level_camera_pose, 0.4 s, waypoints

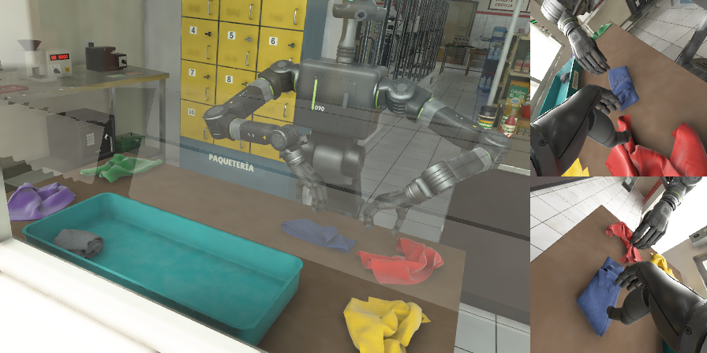R 188 566 1186, -1 100 0, 86 0 -52, 47, tips 15 16 124, 21 78 125, 4 78 125, -12 79 122, -27 81 109. L 389 566 1074, -5 100 3, 89 5 -45, 49, tips 15 -15 124, 21 -79 126, 4 -79 126, -12 -79 121, -27 -82 109. Base. Camera 1463, 3 38 92, 100 -9 0
R547641547499600500586500448047t500500500i500500500m500500500r500500500l500500500 L597641519495600503589505455049t500500500i500500500m500500500r500500500l500500500 B500500500

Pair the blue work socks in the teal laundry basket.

R537641554511599493584487447047 L597641519495600502589505455050 B500499500
